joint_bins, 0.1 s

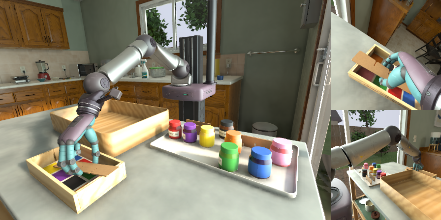R joints -1 70 15 44 -5 29 2, 819 138 43, 0 19 -98, 99 10 2, 39, tips 15 20 124, 24 74 125, 6 74 125, -10 41 66, -21 39 60. Torso joints 661. Base. Camera 1013 546 298, -78 -56 -27, -57 82 -5

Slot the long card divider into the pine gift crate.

128 128 128 128 128 128 128 95 128 128 128 128 128 128 128 128 128 128 128 128 128 128 128 128 128 128 128
